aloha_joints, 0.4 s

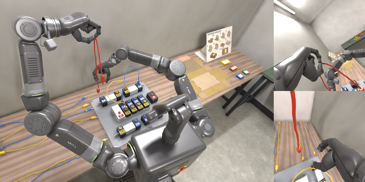R joints 115 2 -95 59 125 -59 7, 514 155 1139, -24 18 -95, 60 80 0, 45, tips 15 17 124, 23 77 125, 7 77 125, -10 40 66, -22 39 60. L joints 132 43 -62 59 142 -83 -22, 390 186 1509, 15 -64 -75, -18 73 -66, 0, tips 20 -39 107, 23 -52 108, 7 -45 63, -10 -43 56, -22 -42 51. Torso joints 276. Base. Camera -171 291 1863, 56 -32 -76, -39 -92 10
[2.312, 0.744, -1.079, 1.031, 2.473, -1.454, -0.377, 0.00, 0.020, -0.039, 0.107, 0.023, -0.052, 0.108, 0.007, -0.045, 0.063, -0.010, -0.043, 0.056, -0.022, -0.042, 0.051, 2.007, 0.039, -1.665, 1.030, 2.179, -1.030, 0.117, 0.47, 0.015, 0.017, 0.124, 0.023, 0.077, 0.125, 0.007, 0.077, 0.125, -0.010, 0.040, 0.066, -0.022, 0.039, 0.060, 0.276, 0.000, 0.000, 0.000]

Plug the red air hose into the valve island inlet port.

[2.312, 0.744, -1.079, 1.031, 2.473, -1.454, -0.376, 0.00, 0.018, -0.048, 0.102, 0.020, -0.045, 0.103, 0.007, -0.044, 0.064, -0.010, -0.042, 0.056, -0.022, -0.042, 0.051, 2.007, 0.039, -1.665, 1.030, 2.179, -1.030, 0.117, 0.47, 0.015, 0.016, 0.124, 0.023, 0.077, 0.125, 0.007, 0.077, 0.125, -0.010, 0.041, 0.065, -0.021, 0.039, 0.059, 0.276, 0.000, 0.000, 0.000]
